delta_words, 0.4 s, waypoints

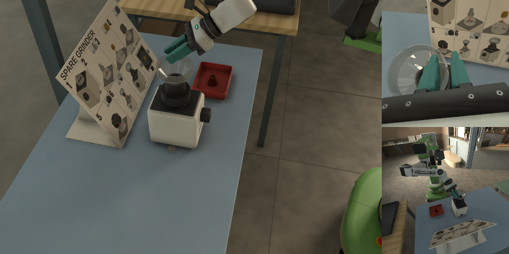R -57 704 882, -80 59 -12, -15 0 99, 22. Camera 981, 0 75 66, 100 0 0

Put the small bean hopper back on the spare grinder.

R up 12 tipaway 0 open 3
